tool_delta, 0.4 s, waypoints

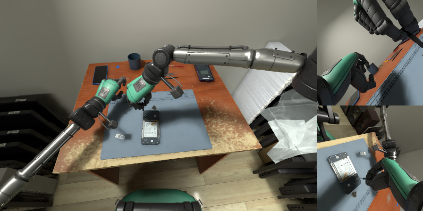R -64 409 309, 2 97 23, -89 13 -43, 1, tips 13 35 124, 21 50 123, 4 52 123, -9 33 67, -19 34 62. L -160 433 426, 24 63 74, -37 76 -53, 11, tips 17 -29 106, 18 -65 108, 7 -44 74, -10 -40 66, -21 -39 60. Base. Head 0 44. Camera 1257, 0 80 60, 100 0 0

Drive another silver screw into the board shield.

R501498501482488411499t499503499i500499500m500498499r500499501l501500500 L500499500500501499501t500501500i500500500m500500500r500500500l500500500 B500500500 E500500
